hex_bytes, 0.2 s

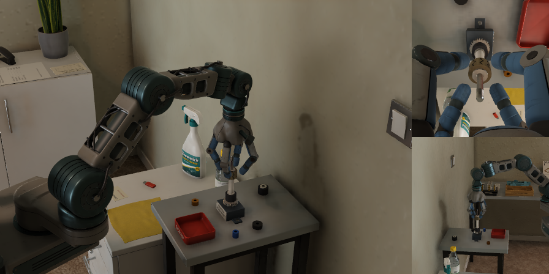R 80 868 1432, 0 100 0, -94 0 35, 45, tips 0 -32 157, 32 0 157, 0 32 157, -32 0 157. Base. Camera 1028, 0 47 88, 100 -1 0

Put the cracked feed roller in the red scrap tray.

8027FE85480C7F481EB7F800800800800800800800800800800800800800800800
